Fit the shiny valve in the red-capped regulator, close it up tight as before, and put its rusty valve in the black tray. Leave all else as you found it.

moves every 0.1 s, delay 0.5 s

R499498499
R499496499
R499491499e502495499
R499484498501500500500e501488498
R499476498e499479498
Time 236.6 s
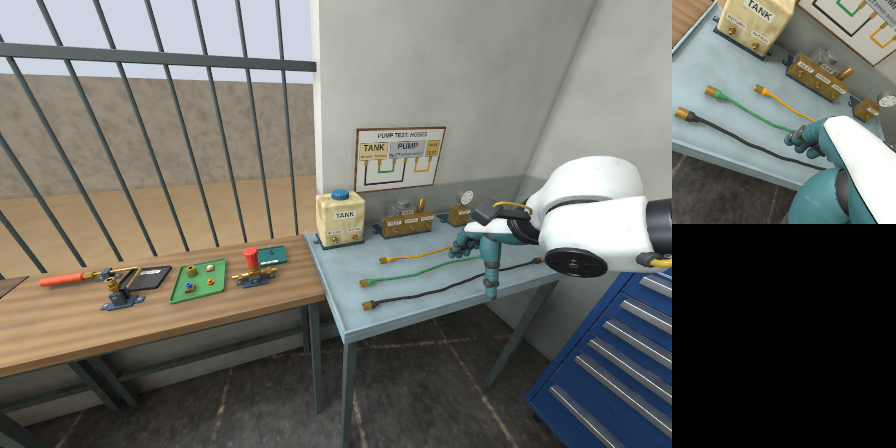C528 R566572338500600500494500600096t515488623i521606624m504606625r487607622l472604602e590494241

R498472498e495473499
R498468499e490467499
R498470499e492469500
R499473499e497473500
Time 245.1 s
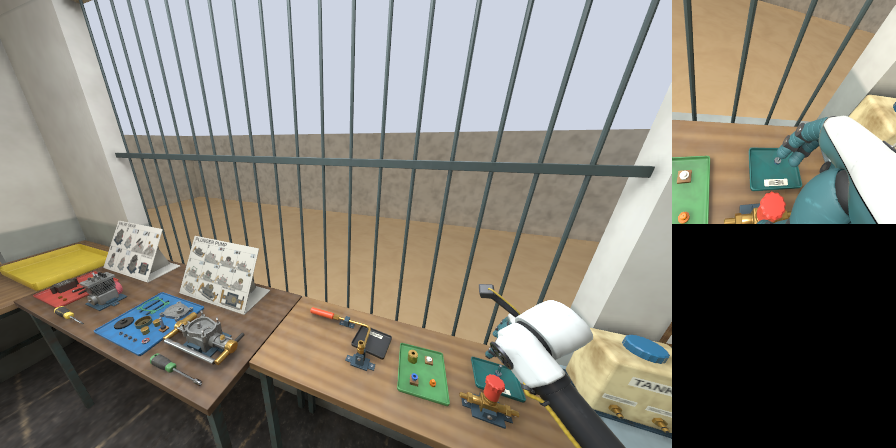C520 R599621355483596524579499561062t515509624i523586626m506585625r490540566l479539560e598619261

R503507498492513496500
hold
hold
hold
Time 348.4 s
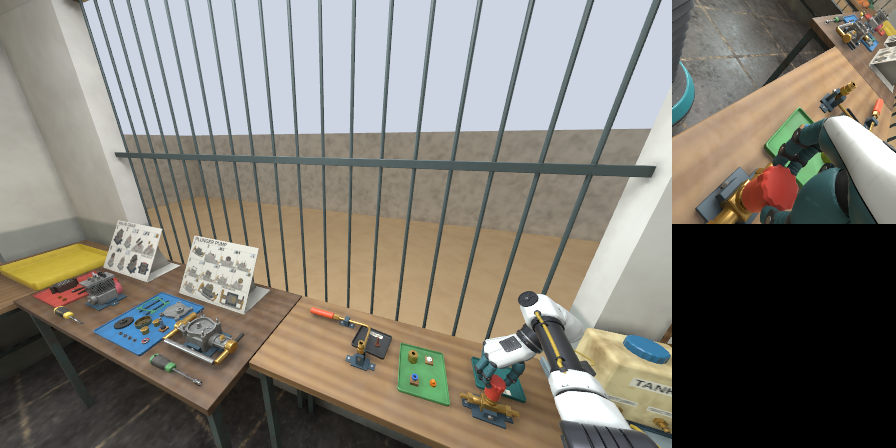C521 R607654356500600500400500508035t515521624i524571625m506571625r490541563l479539556e590602291

R499498498500548501500
R498498498500548501500i498488498l500501498
R498497499501547500500r500501499
R498497499501546500500
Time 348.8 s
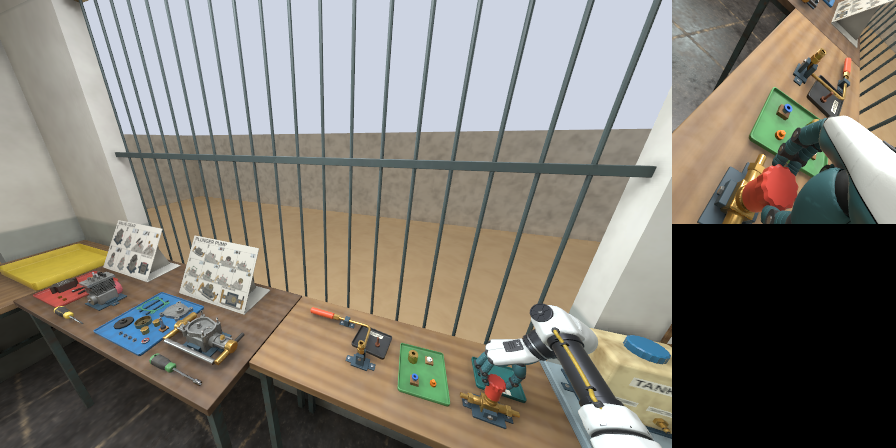C521 R608654356501600500410501544034t515522624i524571625m506571625r490541560l479540554e598609276

R498498499501547500500
R499498499500550500500
R499498499500554500500
R499498499500559499500
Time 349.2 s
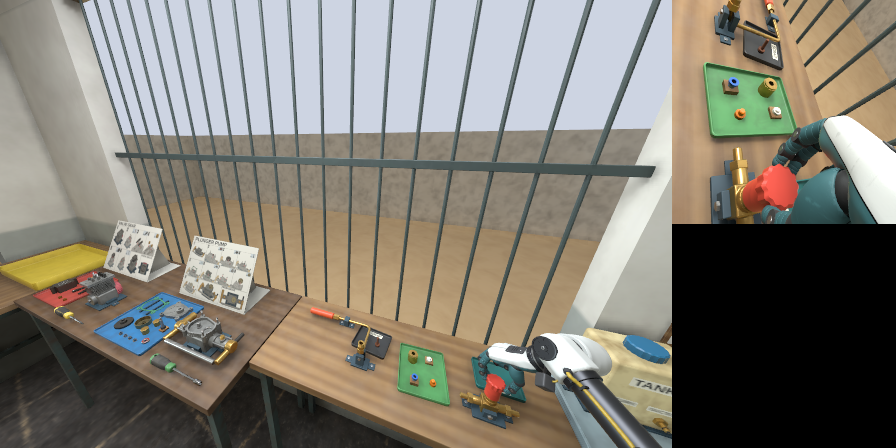C520 R607654356500600499454500589034t514522624i524571625m506571625r490542557l479541552e606611257

R499498499500562499500
R499498499499563499500
R499498499499564500500
R498498499499563500500
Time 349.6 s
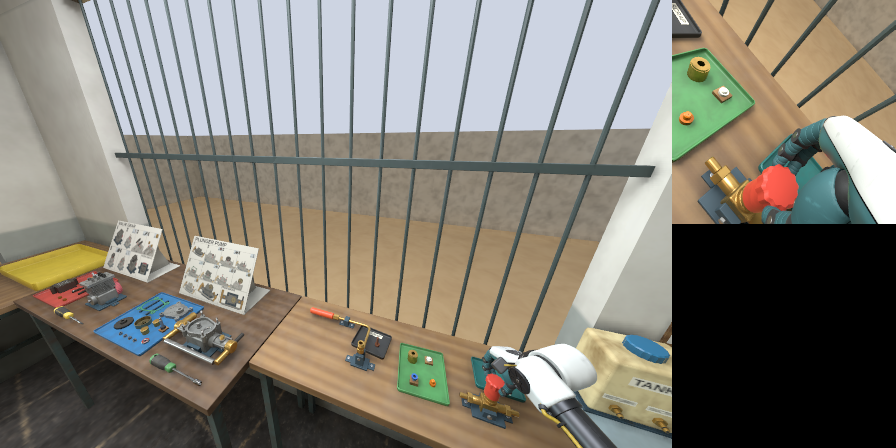C520 R607654356499600500513500599034t514522624i524571626m506571625r490542556l478542551e601619252

R498498499499564500500
R498497499499553499500
R498497499499531499500t504522495i498488497r499501499
hold
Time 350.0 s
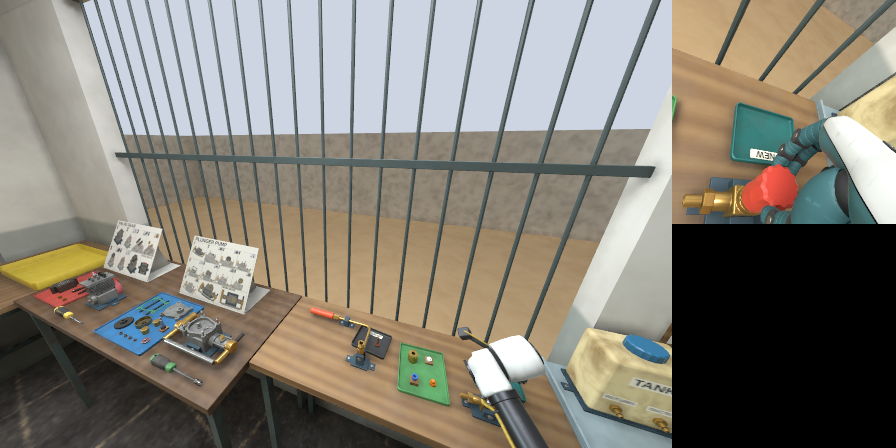C520 R608654356499600501580500560034t515521624i524571626m506571625r490542556l478542551e580631264

hold
hold
hold
hold
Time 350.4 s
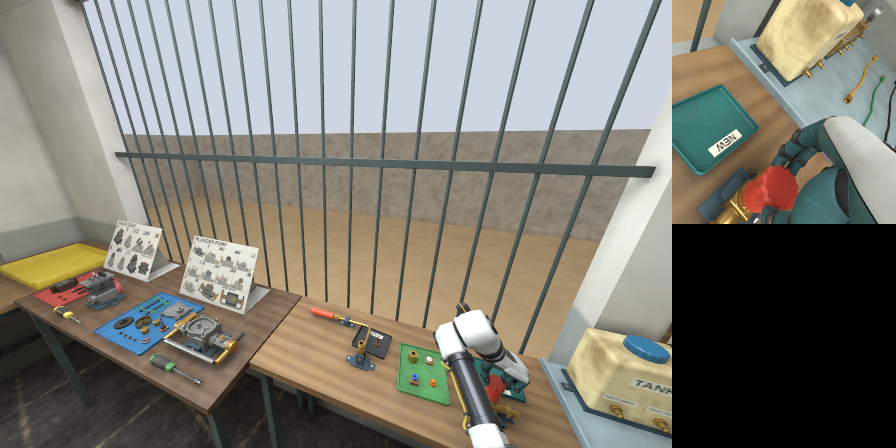C520 R608654356500600501599501485034t514521624i524571626m506571625r490542556l478542551e565627283

R498497500
hold
hold
R498497500500499500500t501513497i499493498m500493498
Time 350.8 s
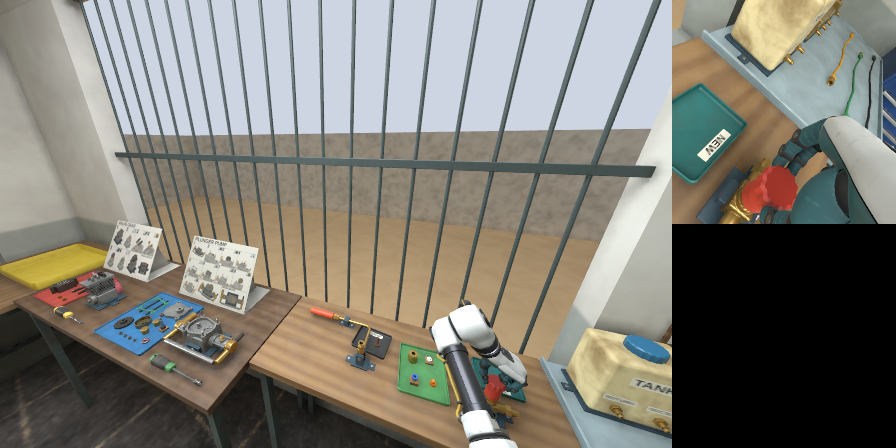C520 R608654356500600501597500475035t516521624i524571626m506571625r490543556l478542551e564626286

R498497500500497500500t500501500i500499500m500499500
R498497500500494500500t500498500i500502500m500502500
R498497500500488500500t500496500i500503500m500503500
R499498500500471500500t500493500i500507500m500507500r500499502l500499501
R499498499501453500500t500495500i500507499m500507499r500498504l500499504
R500498498501442500500i500504500r501497505l500499503
R500498497501440500500m500501500r500499506l501499505
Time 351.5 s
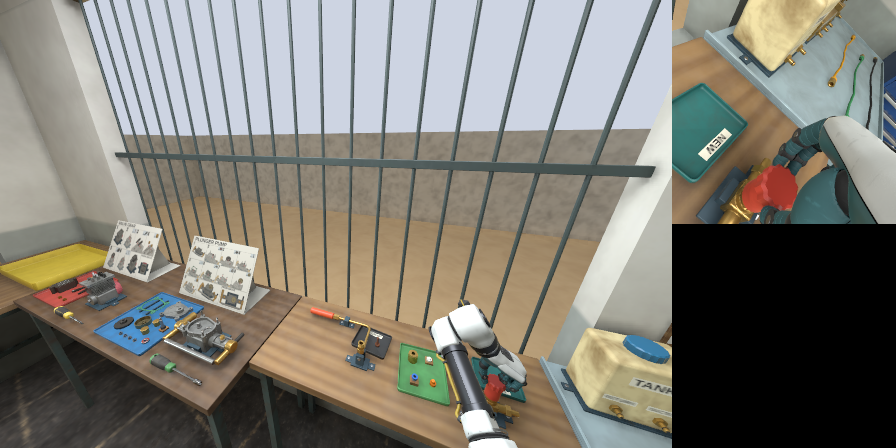C520 R607654356500600500597500477037t516520624i524572626m506572626r490543556l478542551e564626286

R500498498500440499500i500499500m500499500
R499498499500439499500r500500504l500500503
R498497500500440500500l500500502
R498498499500441501500r500500502
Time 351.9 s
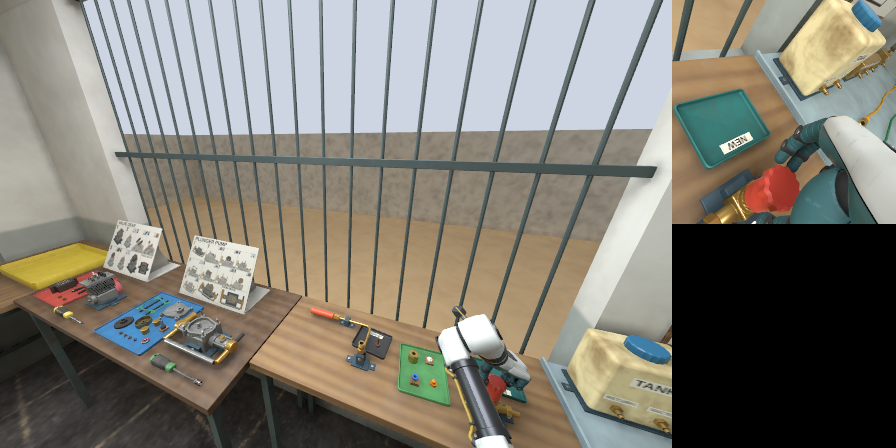C521 R608654356500600500598500521050t515515624i524579625m506579625r490541558l478541553e568630277

R499498499501445501500
R500498499501450501500r500500501l501500501
R500497500501453501500
R500497500500454501500l500499501
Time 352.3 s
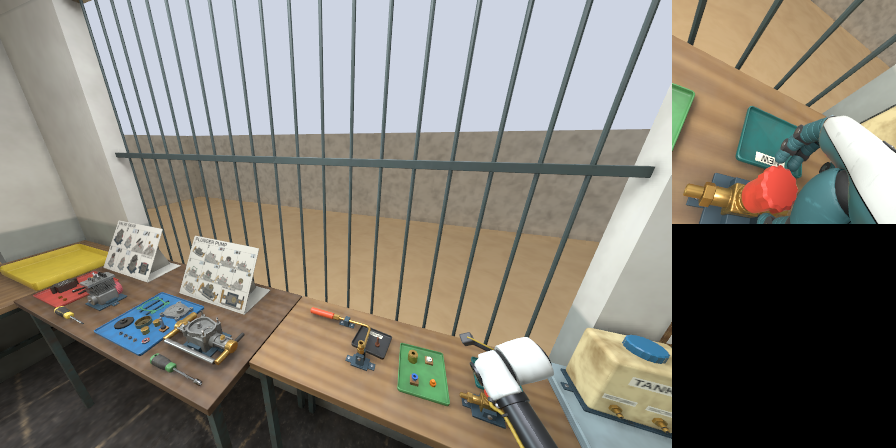C520 R608654356501600500553500585050t515514624i524579625m506579625r490540564l478540557e586629260

R500498500500454500500l500499501
R500498500500452500500
R499498500500451500500
R499497500500451501500
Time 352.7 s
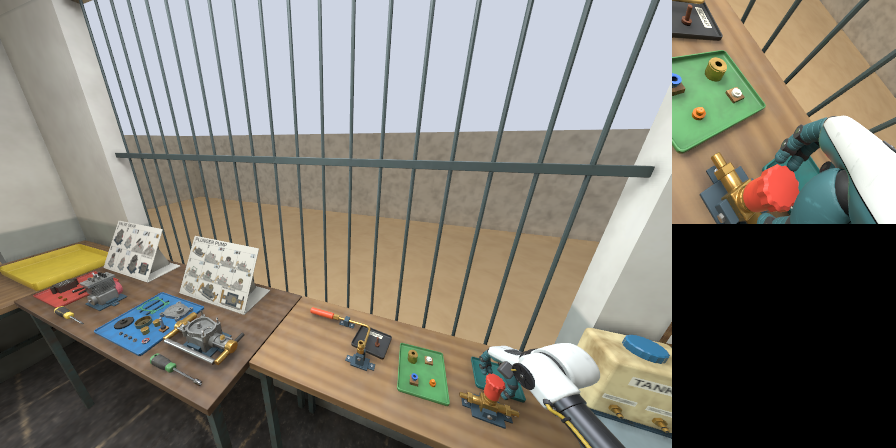C520 R607654356501600500485500599050t515514624i524579625m506579625r490540566l479540559e603616253

R498498500500455500500
R498498499500459500500
R498498498500464499500
R498497498499477500500
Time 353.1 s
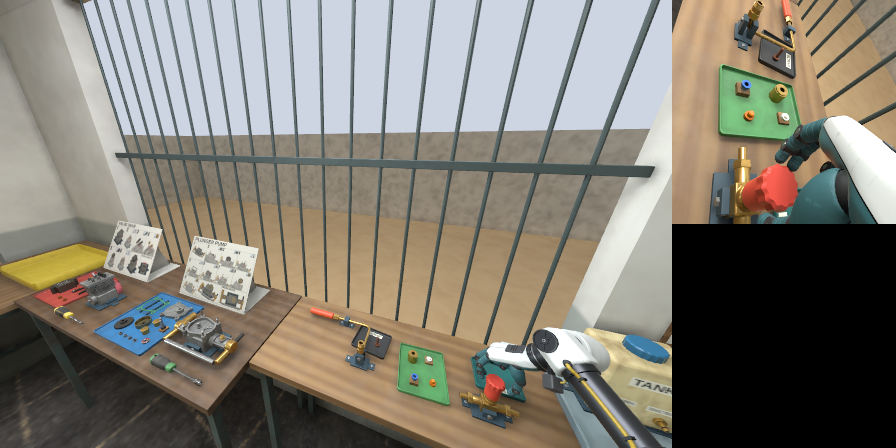C520 R608654356501600500431500572050t515514624i524579625m506579625r490540566l479539560e604611262

R498497497499490499500
R499498497
hold
hold
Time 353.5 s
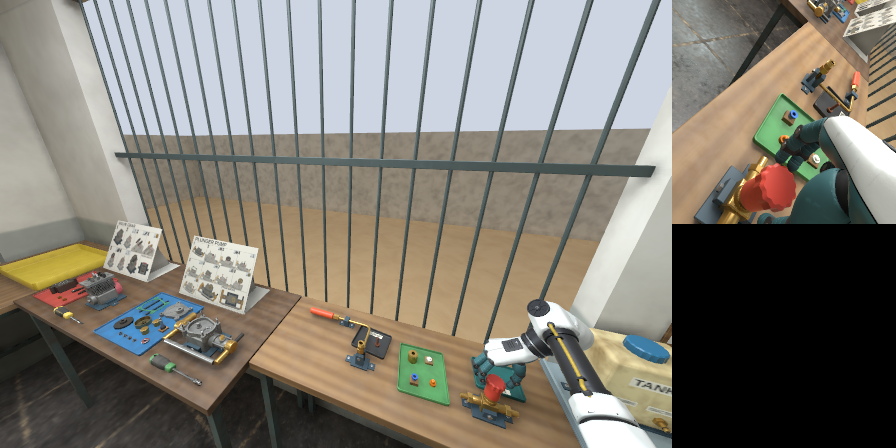C521 R607654356500600501402499522050t515514624i524579625m506579625r490540566l479539560e594607282

hold
hold
hold
R499498497
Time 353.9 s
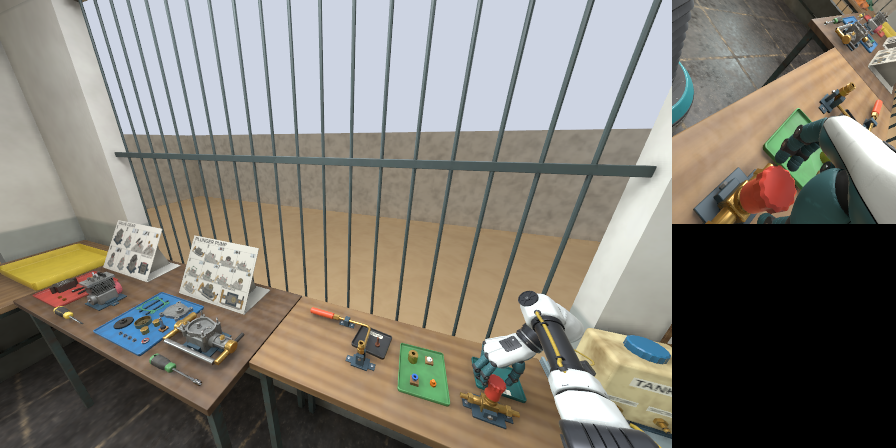C521 R607654356500600501400500507050t515514624i524579625m506579625r490540566l479539560e590602291

hold
hold
hold
Rt500505500i500495500m500495500
R498498498
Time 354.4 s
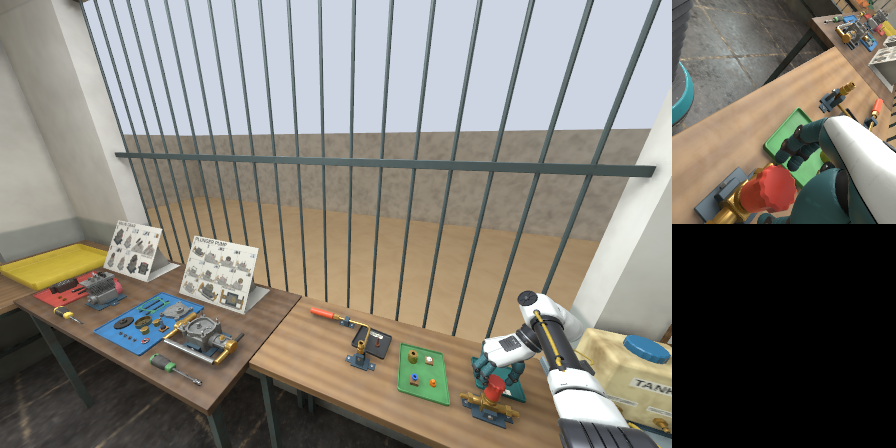C521 R607654356500600500400500508050t515514624i524579625m506579625r490540566l479539560e590602291

Ri500495500m500495500
Rt499504500i500495500m500495500
Rt499504500i500495500m500495500
Rt500499500i500495500m500495500
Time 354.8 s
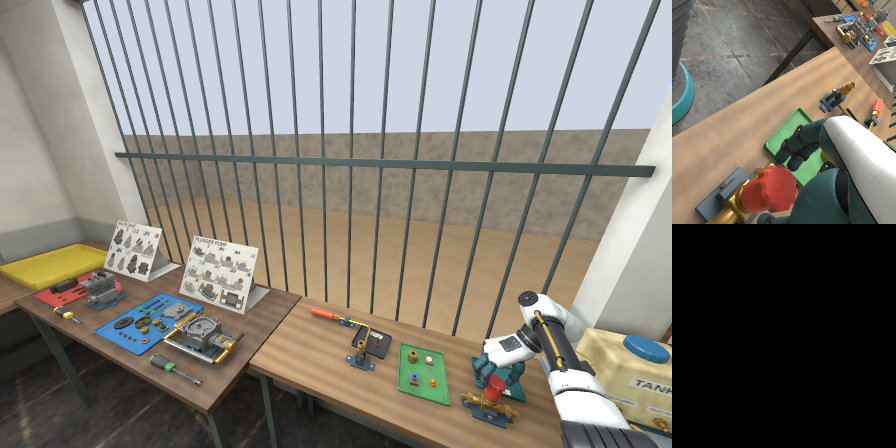C520 R607654356500600500400500508050t515514624i524579625m506579625r490540566l479539560e590602291

Rt500501500i500499500m501500500
Rt501510498i499496499m500496498r500500499l500500499
Rt501520496i499492498m500493497r500500497l501500497
Rt502524494i499489497m499490496
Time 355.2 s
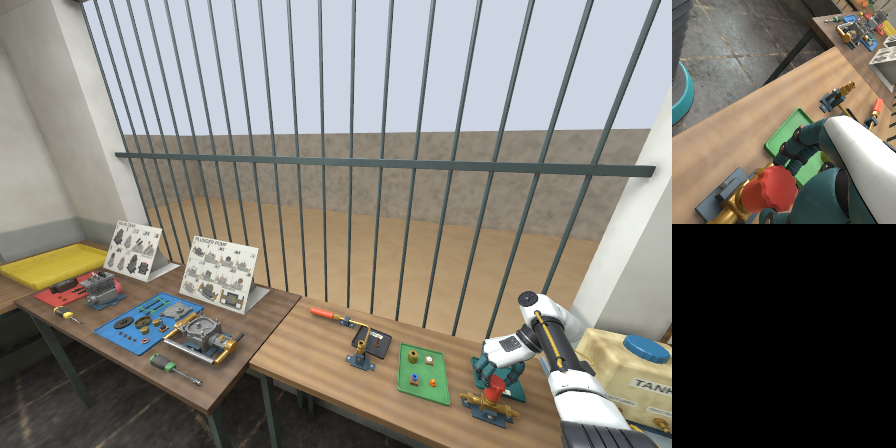C520 R607654356500600500400500508038t515519624i524573625m506572625r490540566l479539560e590602291

R499498498500503500500r500500497l501501497
R499498498500516500500t502523494i499488497m500489497r500500497l501500497
R499498498500529500500
R499498498501538500500r500500497l500500498
R499498498501543500500
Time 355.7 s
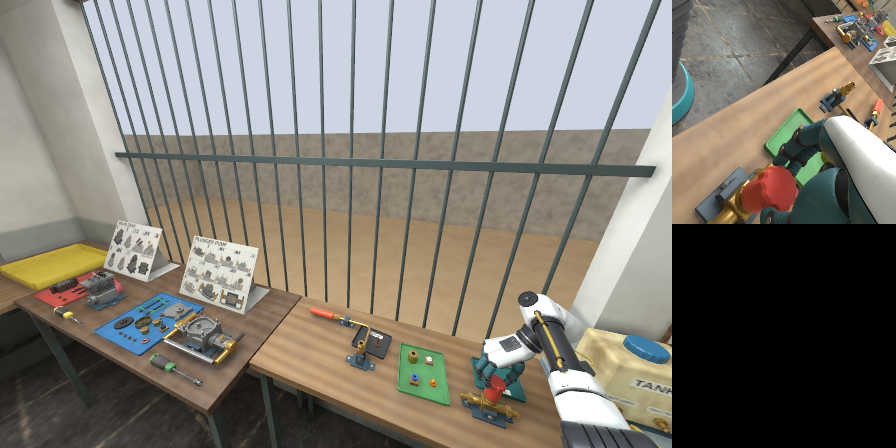C521 R607654356500600500400500508035t515521624i524571625m506571625r490540564l479539558e590602291

R499498498500547500500r500501497l500500498
R499498498500549500500
R499498498500549501500t504522494m499488496r500501498l500501498
R498498498501547501500
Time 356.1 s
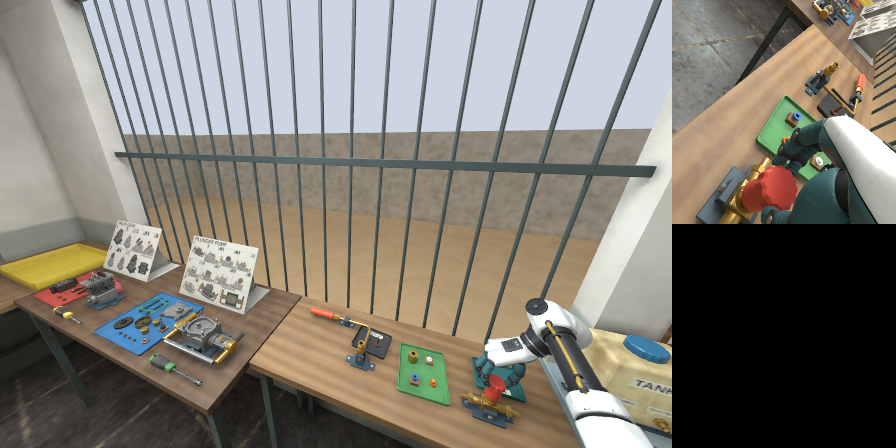C521 R608654356500600500405500532034t514521624i525571625m506571625r490540561l479539555e594606283

R498498499501547500500i498488497r499501499
R498498499501547500500
R498498499500547500500r499501499l500501499
R498498499500552500500
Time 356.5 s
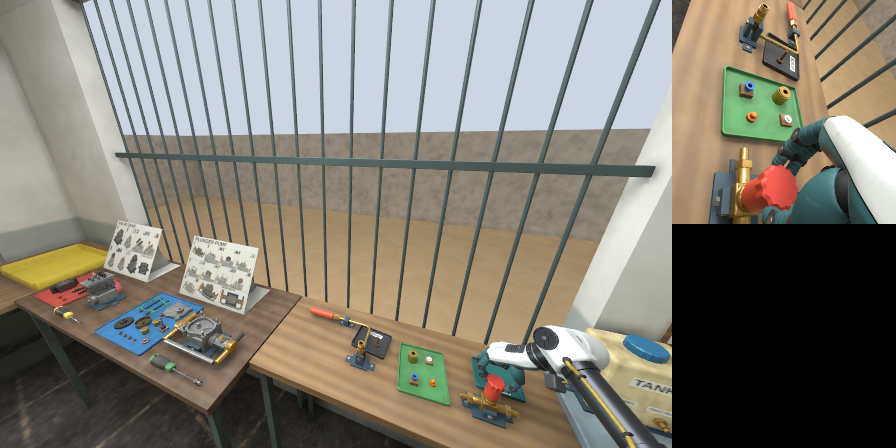C520 R607654356501600500434501575034t514522624i525571625m506571625r490541558l479539553e604611263

R498498499500556500500
R498498499500561499500
R498498499500562499500
R498498499499563500500
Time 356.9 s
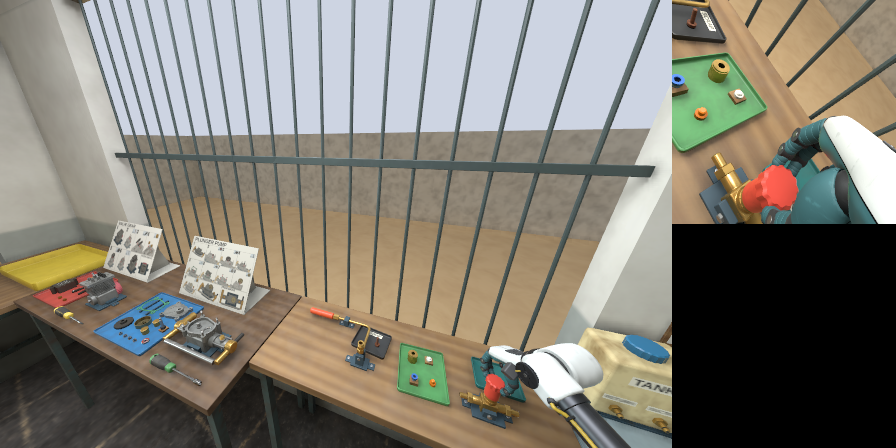C520 R607654356500600500498500600034t514522624i524571625m506571625r490542557l478540552e604615252

R498498499499563500500
R498497499499564500500
R498497499499560499500
R498497499499543499500
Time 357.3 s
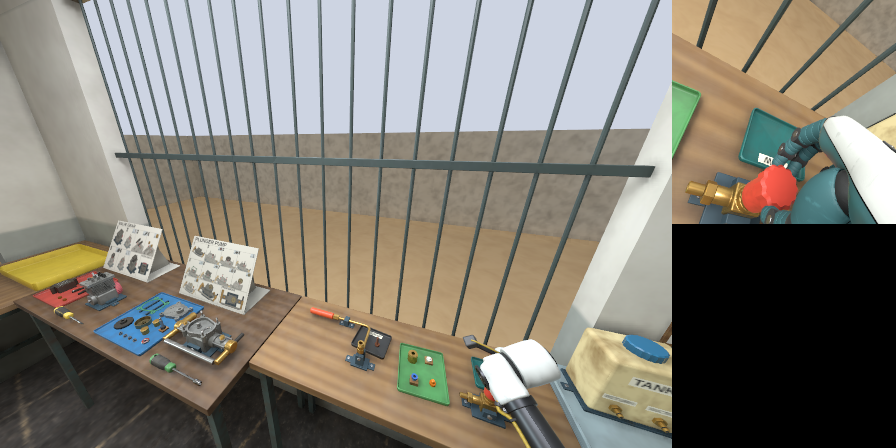C520 R607654356499600501566500575034t515522624i524571625m506571625r490542556l478541551e588628258

hold
R498497499
hold
hold
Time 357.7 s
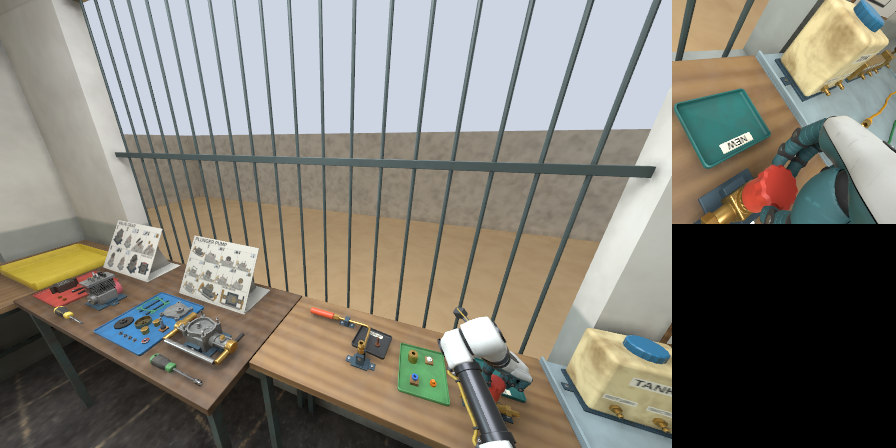C520 R608654356499600501600501503034t515522624i524571625m506570625r490542556l478541551e569630276

hold
R498497499500499500500t502518496i498490498m500491497r500501499
R498497499500497500500t501507499i499496499m500496499r500501500
R498497499500494500500t500499500i500501500m500501500r500499500
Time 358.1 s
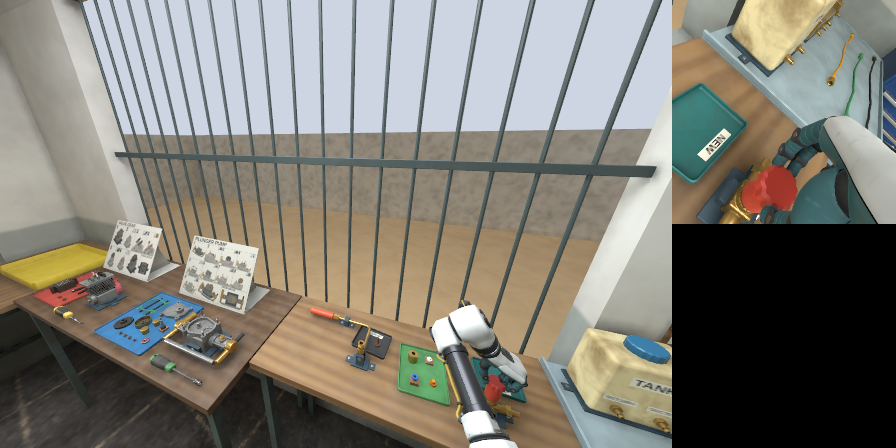C521 R608654356500600500597500476034t515521624i524571625m506570625r490542556l478541551e564626285

R498497499500488500500t500497500i500503500m500503500r500499500
R499498499500472500500t499495500i500504500m500505500
R500498499500454500500t499493500i500506500m500507500r500498502l501498502
R500499499500443500500t499496500m501506500r500499506l501498505
R500498499501440500500i500502500m501503500r500499505l500499504
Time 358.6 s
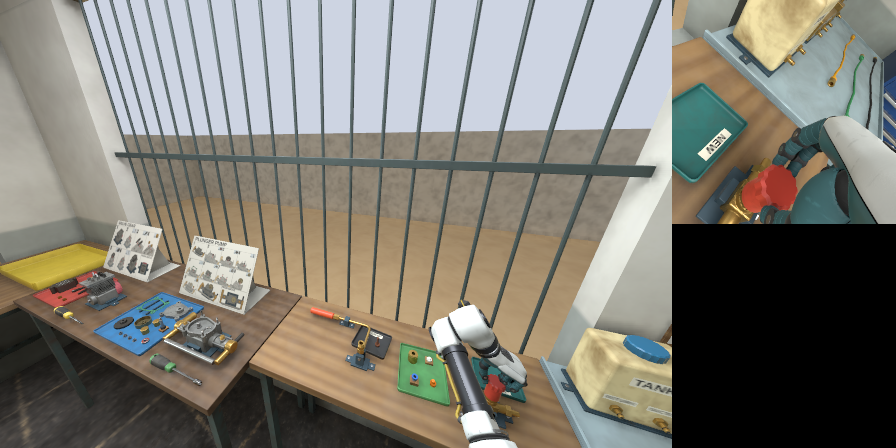C521 R607654356500600500597500477035t516521624i524572625m506571625r490543556l478541551e564626285

R499498499501439500500r500500504l500499503
R499498499501438500500m500499500r500500502l500501503
R498498499500439500500r500500502
R498498499500442501500r500500502l500501503
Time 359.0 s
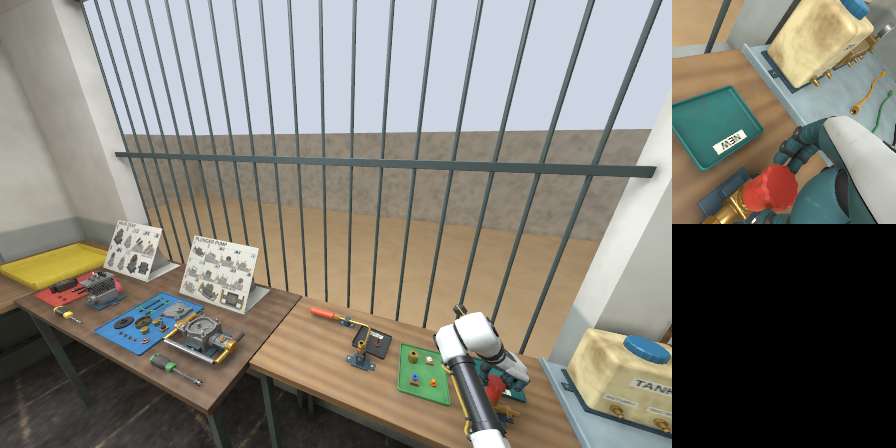C521 R608654356500600500599500511045t515516624i524576625m506576625r490541556l478541551e568630277

R499497499501446501500r500500502
R500497499501450501500r500500502
R500497500501453501500r500500502l501499501
R500498500500455501500
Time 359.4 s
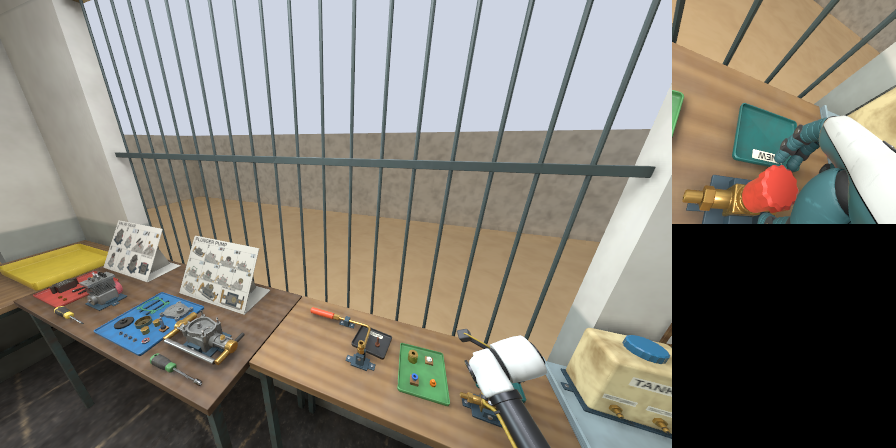C520 R608654356501600500561500579049t515515624i524579625m507579625r490540562l478539556e586629260

R500498500500455500500
R500498500500454500500
R499498500500452500500
R499498500500451500500
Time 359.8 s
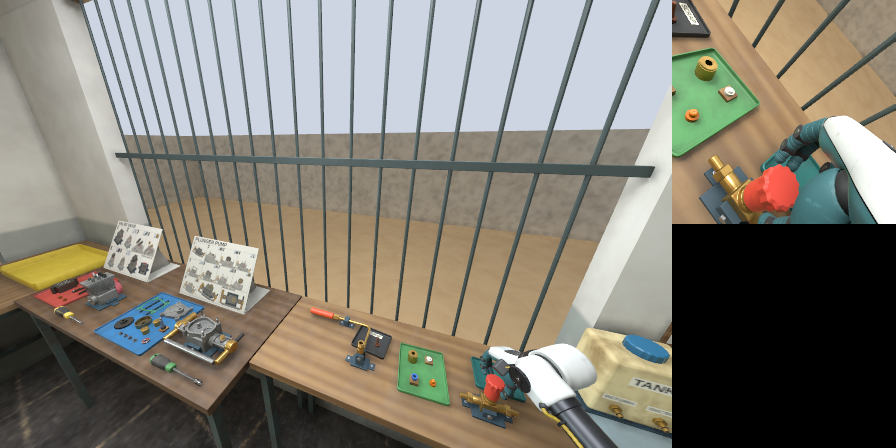C520 R607654356501600500501500600049t515515624i524579625m506579625r490540564l478540559e604616252

R498498500500454500500
R498497500500458500500
R498497499499464500500
R498497498499476500500
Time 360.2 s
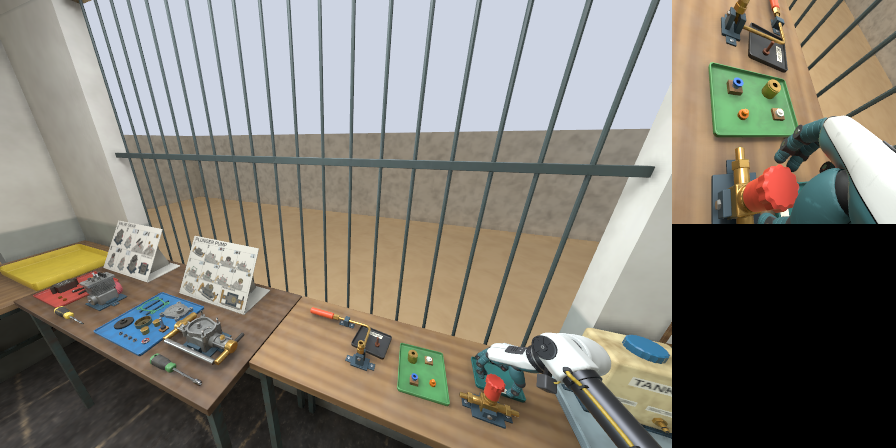C520 R607654356501600500438500578049t515515624i524579625m506579625r490540566l479539560e604611262

hold
hold
hold
R499498497
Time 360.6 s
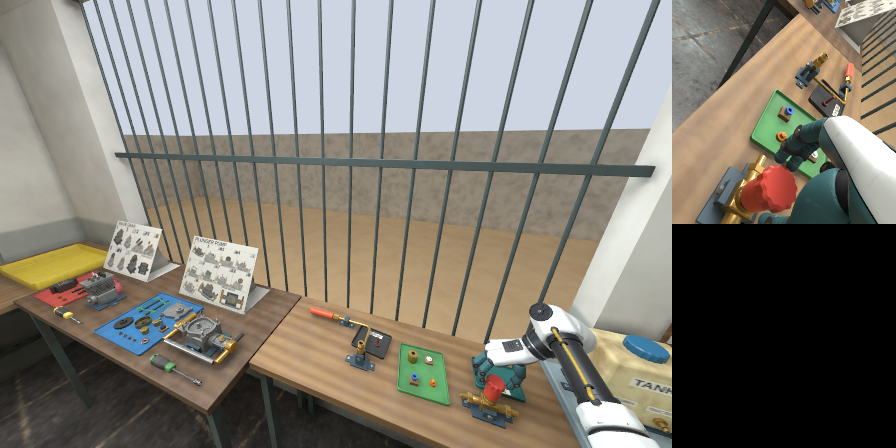C520 R607654356500600501404500528049t515515624i524579625m506579625r490540566l479539560e595607282

hold
Rt500505500i500495500m500495500
hold
Rt500505500i500495500m500495500
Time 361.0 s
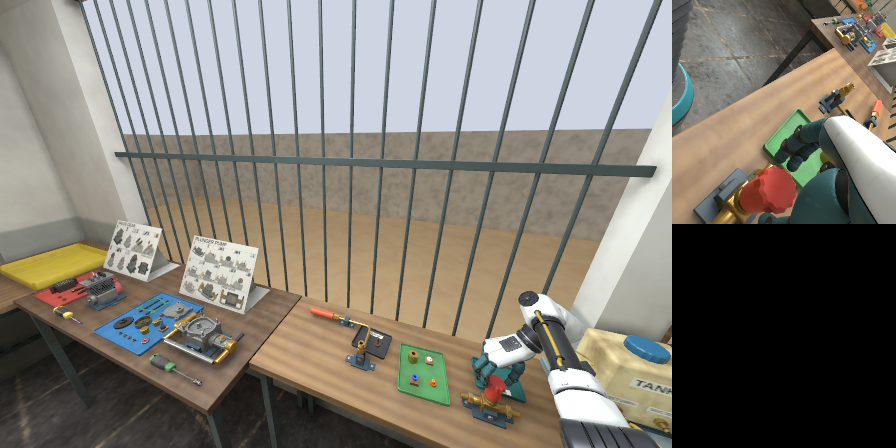C521 R607654356499600500400499507049t515515624i524579625m506579625r490540566l479539560e590602291

Rt500504500i500495500m500495500
Rt500499500i500495500m500495500
Ri500495500m500495500
Rt500505499i499498499m500498499
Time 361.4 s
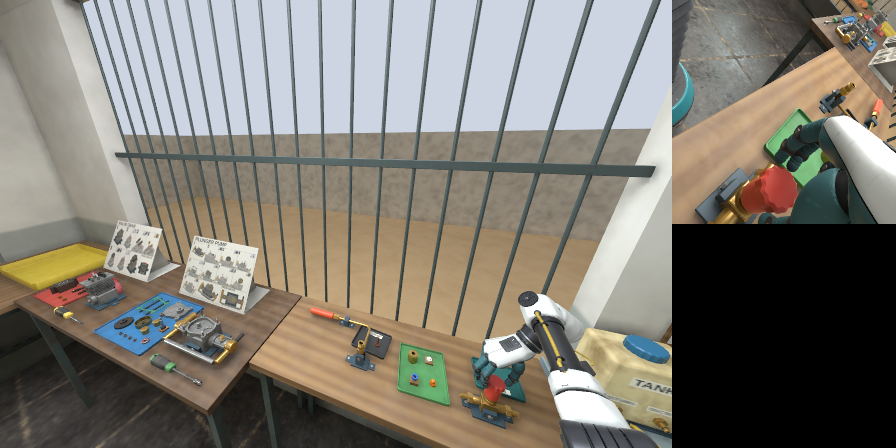C520 R607654356500600500400500508047t515515624i524578625m506578625r490540566l479539560e590602291

Rt501515498i499494499m500494498r500501498l500500498
Rt502523495i498490497m500491496r500500497
Rt502523495i499489497m500490496l501500497
R499498498500503500500t502523495i498487497m499488496r500500497
